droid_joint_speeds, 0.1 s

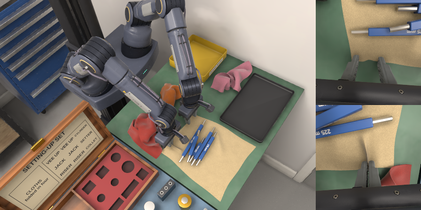R joints -14 47 -16 92 -12 44 12, 514 -179 13, 0 0 -100, 0 -100 0, 2. L joints -29 61 -4 75 -18 55 39, 520 -33 26, 0 0 -100, 0 -100 0, 37. Torso joints 525. Camera 889 -548 1091, -41 38 -83, 78 62 -10

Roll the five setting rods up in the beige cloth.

[0.00, 0.00, 0.00, 0.00, 0.00, 0.00, 0.00, 1.00, 0.00, -0.03, 0.00, 0.01, 0.00, 0.02, -0.01, 0.60, 0.000]
